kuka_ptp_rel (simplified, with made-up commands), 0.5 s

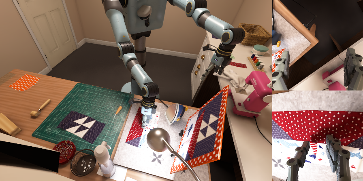R joints 46 6 42 -5 -76 -46, 637 -340 29, 17 -17 -97, -67 70 -24, 36. L joints 82 -15 8 -2 -90 15, 657 65 238, -2 0 -100, 0 100 0, 104. Torso joints 474. Camera 958 -592 704, -61 36 -71, 49 87 2

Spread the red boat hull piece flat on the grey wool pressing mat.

R: PTP_REL {A1 4.42, A2 1.15, A3 -6.86, A4 0.57, A5 2.64, A6 -0.99}
R: GRIP(35.7)
L: PTP_REL {A1 2.45, A2 0.03, A3 -4.71, A4 0.66, A5 2.32, A6 0.13}
